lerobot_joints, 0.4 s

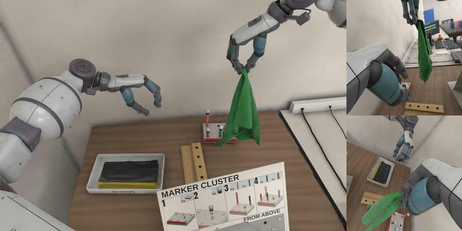R joints 118 53 -89 108 107 -62 -9, 647 -116 508, -1 0 -100, 43 90 -1, 0, tips 22 51 152, 31 69 154, 6 67 153. L joints 93 52 -80 81 142 -68 -55, 710 192 377, -25 -42 -87, -26 90 -36, 28, tips 21 -34 153, 30 -82 154, 5 -82 155. Torso joints 530. Base. Camera 28 240 931, 73 -14 -66, -24 -97 -6
{"right_j1.pos": 117.8, "right_j2.pos": 52.7, "right_j3.pos": -89.2, "right_j4.pos": 107.9, "right_j5.pos": 106.7, "right_j6.pos": -61.8, "right_j7.pos": -9.3, "right_grip.pos": 0, "right_thumb_x.pos": 22.4, "right_thumb_y.pos": 51.2, "right_thumb_z.pos": 151.5, "right_index_x.pos": 31.0, "right_index_y.pos": 69.0, "right_index_z.pos": 154.0, "right_middle_x.pos": 5.9, "right_middle_y.pos": 67.3, "right_middle_z.pos": 152.6, "left_j1.pos": 93.4, "left_j2.pos": 52.4, "left_j3.pos": -80.4, "left_j4.pos": 81.0, "left_j5.pos": 142.1, "left_j6.pos": -67.5, "left_j7.pos": -55.3, "left_grip.pos": 24, "left_thumb_x.pos": 20.8, "left_thumb_y.pos": -33.7, "left_thumb_z.pos": 152.8, "left_index_x.pos": 29.9, "left_index_y.pos": -82.4, "left_index_z.pos": 154.4, "left_middle_x.pos": 5.5, "left_middle_y.pos": -82.3, "left_middle_z.pos": 154.5, "t1.pos": 530.5, "forward.pos": 0.0, "left.pos": 0.0, "turn_left.pos": 0.0}

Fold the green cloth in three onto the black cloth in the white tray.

{"right_j1.pos": 118.7, "right_j2.pos": 53.0, "right_j3.pos": -89.5, "right_j4.pos": 108.8, "right_j5.pos": 104.2, "right_j6.pos": -61.1, "right_j7.pos": -4.5, "right_grip.pos": 0, "right_thumb_x.pos": 24.4, "right_thumb_y.pos": 69.0, "right_thumb_z.pos": 144.5, "right_index_x.pos": 29.7, "right_index_y.pos": 56.4, "right_index_z.pos": 148.6, "right_middle_x.pos": 6.2, "right_middle_y.pos": 62.8, "right_middle_z.pos": 150.6, "left_j1.pos": 93.2, "left_j2.pos": 51.5, "left_j3.pos": -80.8, "left_j4.pos": 81.9, "left_j5.pos": 146.0, "left_j6.pos": -65.7, "left_j7.pos": -42.1, "left_grip.pos": 24, "left_thumb_x.pos": 21.0, "left_thumb_y.pos": -33.9, "left_thumb_z.pos": 152.8, "left_index_x.pos": 29.9, "left_index_y.pos": -82.0, "left_index_z.pos": 154.4, "left_middle_x.pos": 5.5, "left_middle_y.pos": -82.4, "left_middle_z.pos": 154.5, "t1.pos": 530.5, "forward.pos": 0.0, "left.pos": 0.0, "turn_left.pos": 0.0}
